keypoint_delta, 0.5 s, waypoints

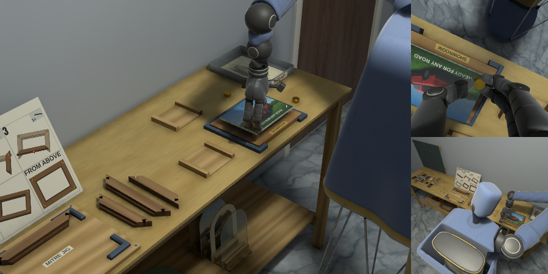R 165 1183 1825, 1 100 0, -31 0 -95, 14, tips 0 -22 176, 15 14 178, -15 15 178. Base. Camera 1253, 0 56 83, 100 0 0

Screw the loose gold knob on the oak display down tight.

R501501502508499470491499523t500513495i500488495m500491497 B500500500
